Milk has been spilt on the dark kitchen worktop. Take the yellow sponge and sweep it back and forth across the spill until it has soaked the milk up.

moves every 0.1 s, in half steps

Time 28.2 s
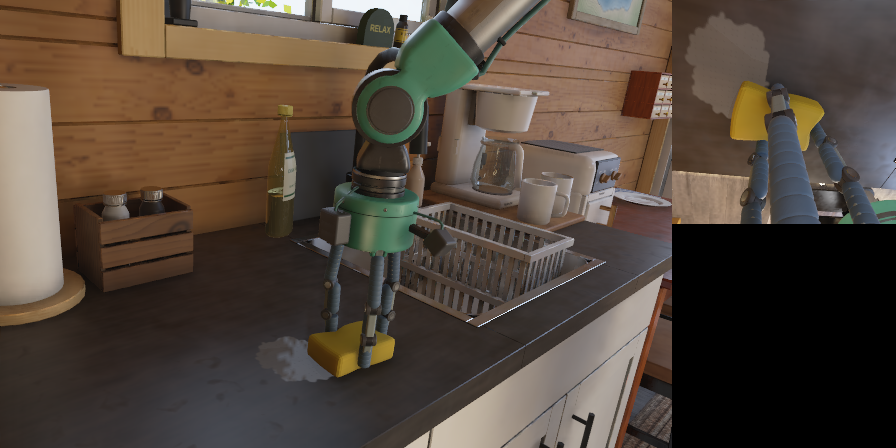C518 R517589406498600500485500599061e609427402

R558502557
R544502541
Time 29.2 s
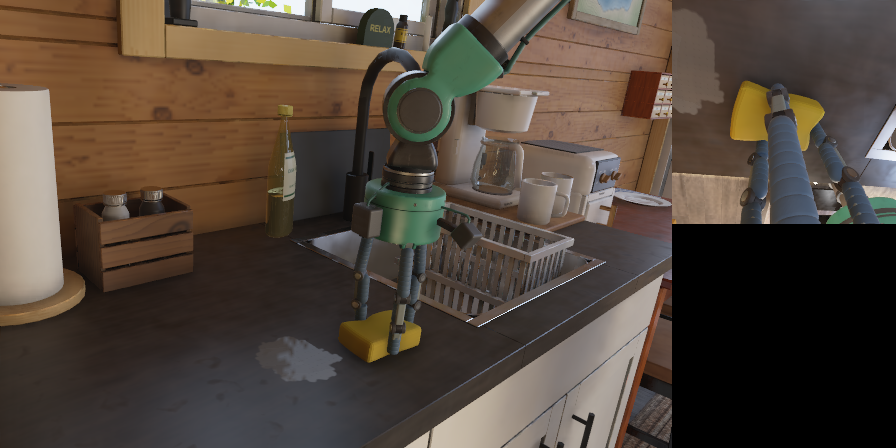C518 R525589413499600501486499599062e614423406

hold
hold
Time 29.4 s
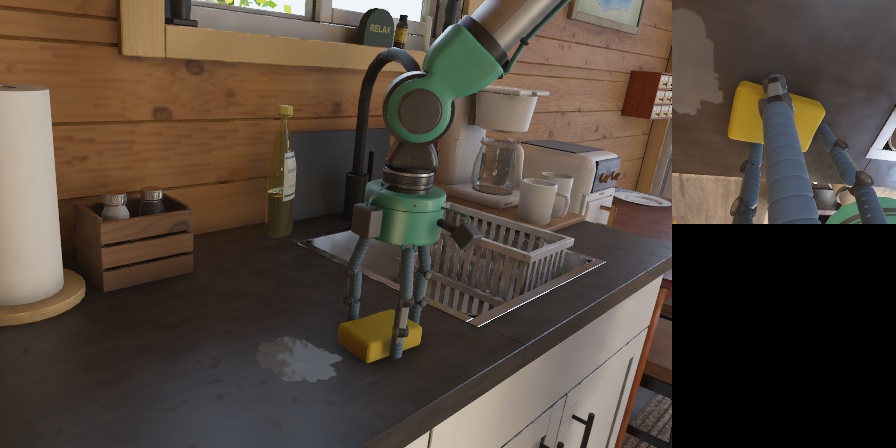C518 R525590413499600501486499599090e614423406

hold
R500496500
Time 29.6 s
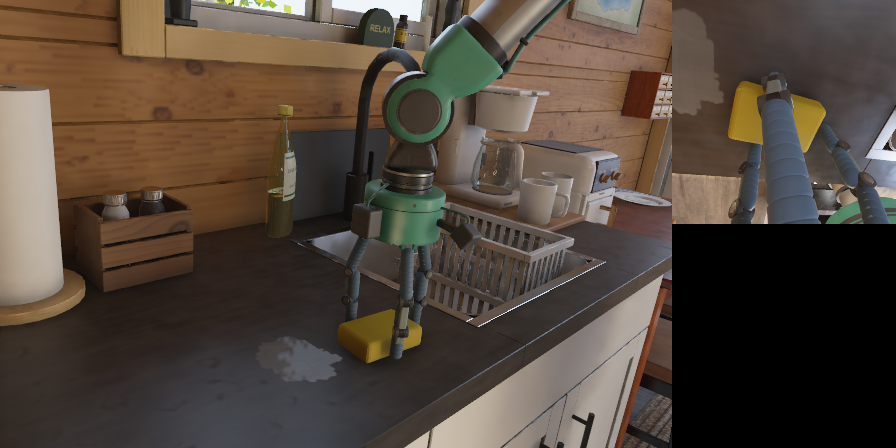C518 R525590413499600501486499599089e614423406

R500482500
R500460500
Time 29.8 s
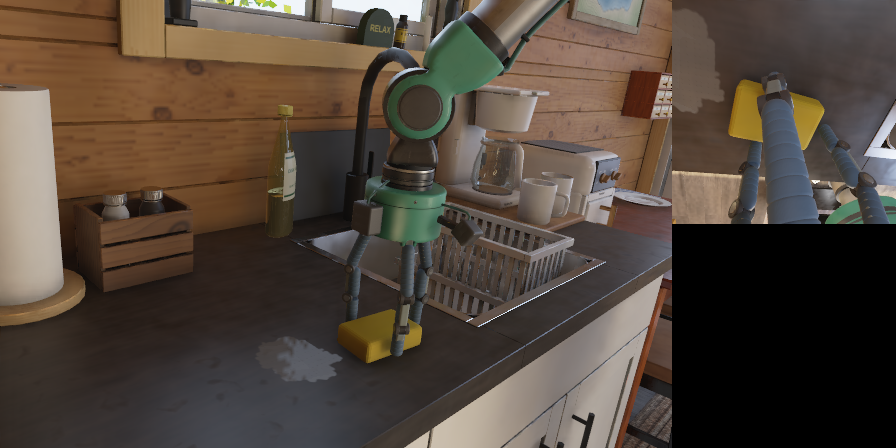C518 R525587413499600501486499599089e615423406

R503428497
R508404493499500498514
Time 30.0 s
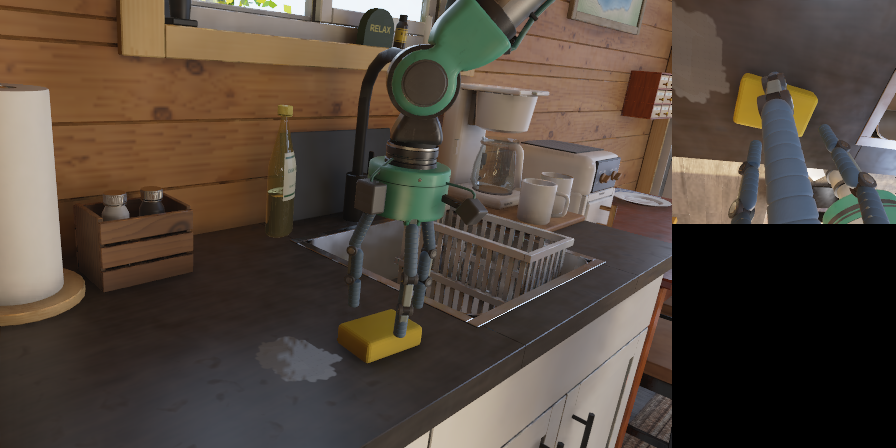C518 R526579413499600501486499599089e619419406

R515392484
R520398479
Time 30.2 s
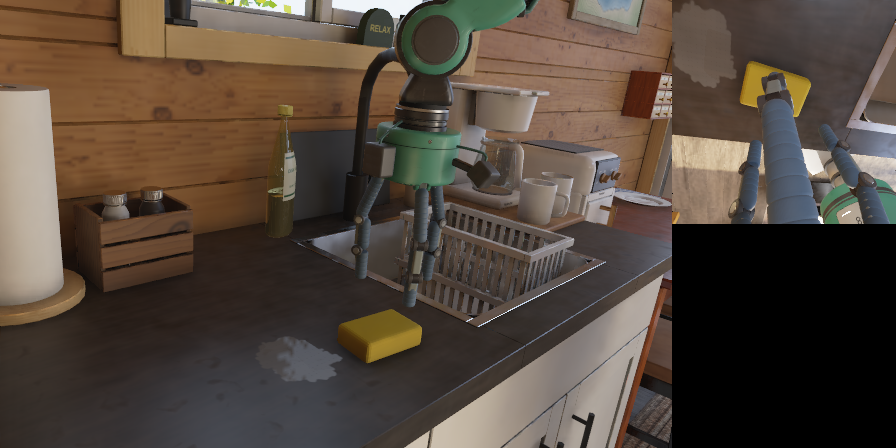C518 R527568411499600501486499599089e625414405

R517420483
R510446488
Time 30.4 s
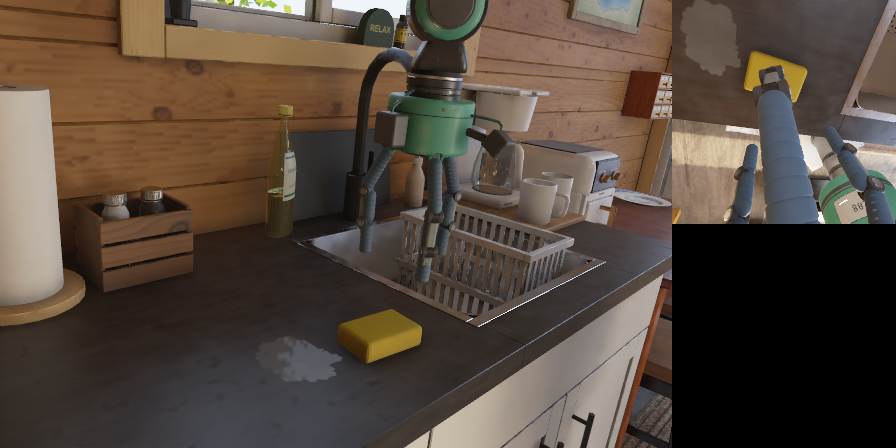C518 R529560410499600501486499599103e631410404

R504476494
R503492497
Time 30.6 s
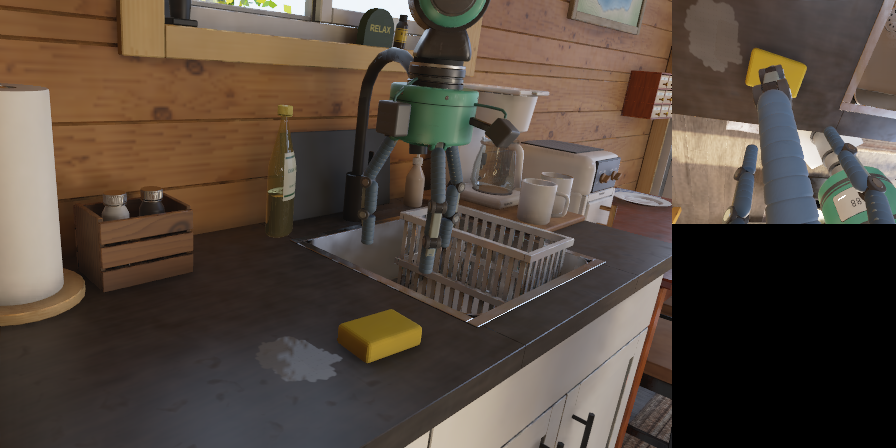C518 R530558409499600501486499599103e633408403

hold
R500500500
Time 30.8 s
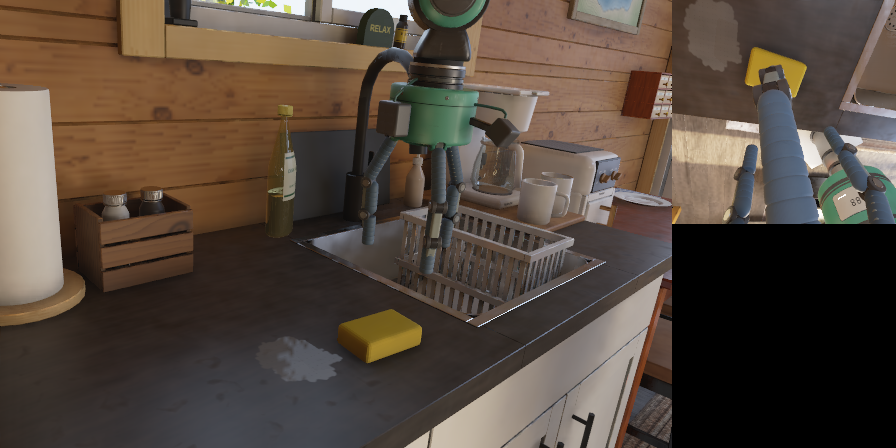C518 R530558409500600501486499599103e633408403

hold
hold
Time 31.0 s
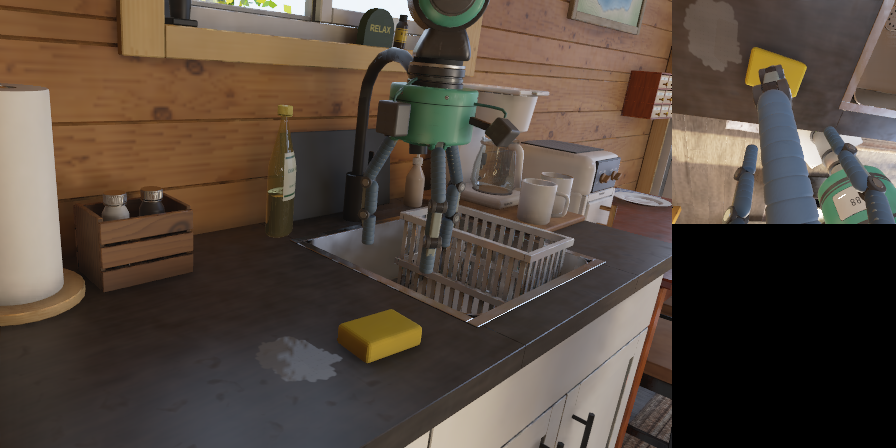C518 R530558409500600501486499599103e633408403

hold
hold
